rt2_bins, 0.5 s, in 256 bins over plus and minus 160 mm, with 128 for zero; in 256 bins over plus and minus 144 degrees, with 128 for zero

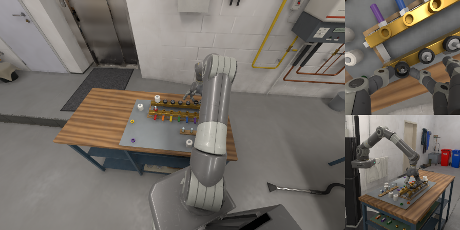R 635 -333 117, -1 0 -100, 85 53 -1, 30, tips 0 -29 175, 30 94 177, 0 25 177, -30 107 171. Base. Head -22 51. Camera 11 128 861, 59 -24 -77, -38 -92 0

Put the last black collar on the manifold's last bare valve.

0 128 129 120 128 128 128 230 128 128 128 128 129 128 128 128 128 128 128 128 128 128 128 128 128
